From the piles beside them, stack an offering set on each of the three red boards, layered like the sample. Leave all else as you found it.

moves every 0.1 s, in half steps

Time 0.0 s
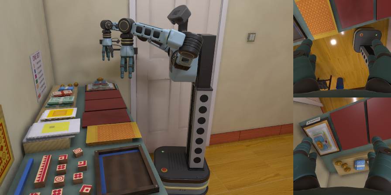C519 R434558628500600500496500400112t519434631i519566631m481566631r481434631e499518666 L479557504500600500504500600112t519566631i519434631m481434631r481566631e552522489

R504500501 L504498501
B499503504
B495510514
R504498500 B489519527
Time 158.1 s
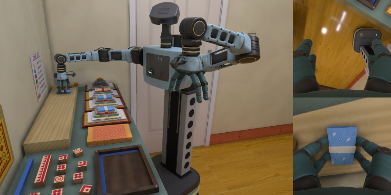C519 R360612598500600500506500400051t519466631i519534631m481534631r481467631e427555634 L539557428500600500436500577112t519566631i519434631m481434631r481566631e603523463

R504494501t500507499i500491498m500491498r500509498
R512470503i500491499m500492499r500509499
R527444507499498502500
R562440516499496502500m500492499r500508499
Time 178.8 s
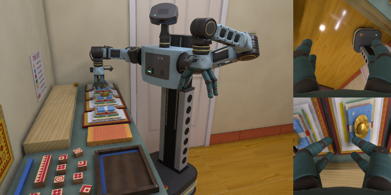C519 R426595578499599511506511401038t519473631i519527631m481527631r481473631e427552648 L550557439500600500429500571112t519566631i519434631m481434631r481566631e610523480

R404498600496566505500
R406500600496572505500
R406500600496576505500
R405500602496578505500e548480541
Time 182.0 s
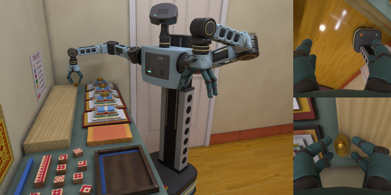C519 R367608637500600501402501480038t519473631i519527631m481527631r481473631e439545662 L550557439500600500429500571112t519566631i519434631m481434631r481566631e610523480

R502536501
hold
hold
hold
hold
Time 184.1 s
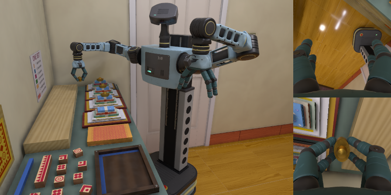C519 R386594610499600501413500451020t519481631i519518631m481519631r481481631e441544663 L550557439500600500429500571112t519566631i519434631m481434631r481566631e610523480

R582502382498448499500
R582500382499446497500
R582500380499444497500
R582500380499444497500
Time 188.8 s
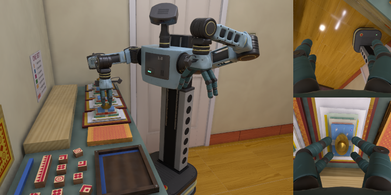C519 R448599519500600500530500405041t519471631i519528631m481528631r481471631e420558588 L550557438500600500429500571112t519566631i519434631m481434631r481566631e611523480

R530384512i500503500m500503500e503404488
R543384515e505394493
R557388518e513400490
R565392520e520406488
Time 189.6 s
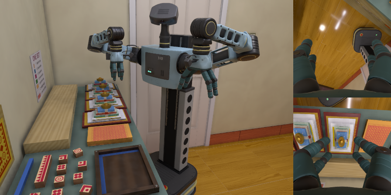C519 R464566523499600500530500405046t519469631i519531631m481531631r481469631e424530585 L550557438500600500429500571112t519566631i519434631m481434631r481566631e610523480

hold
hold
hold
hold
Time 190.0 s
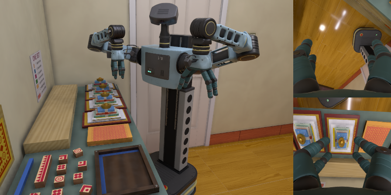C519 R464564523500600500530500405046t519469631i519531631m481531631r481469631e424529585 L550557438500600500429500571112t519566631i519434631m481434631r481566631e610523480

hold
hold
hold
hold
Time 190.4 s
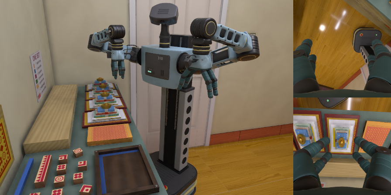C519 R465564523500600500530500405046t519469631i519531631m481531631r481469631e424529585 L550557438500600500429500571112t519566631i519434631m481434631r481566631e610523480

hold
hold
hold
hold
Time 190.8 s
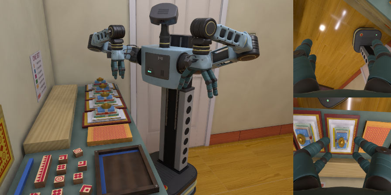C519 R465564523500600500530500405046t519469631i519531631m481531631r481469631e424529585 L550557438500600500429500571112t519566631i519434631m481434631r481566631e610523480

done
